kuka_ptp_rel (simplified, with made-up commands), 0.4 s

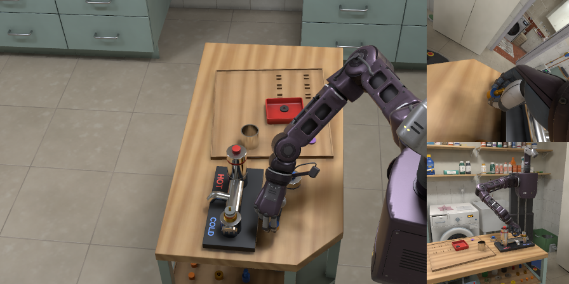R joints 75 64 -116 107 110 -29 -64, 371 -186 34, 0 0 -100, 12 99 0, 17, tips 13 23 104, 20 53 105, 5 53 105, -8 35 48, -18 34 44. Torso joints 762. Base. Camera 118 745 1319, 27 -64 -72, -94 -34 -6

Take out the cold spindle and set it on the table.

PTP_REL {A1 -0.61, A2 -0.48, A3 -0.14, A4 -0.75, A5 0.53, A6 0.54, A7 -0.86}
GRIP(2.0)
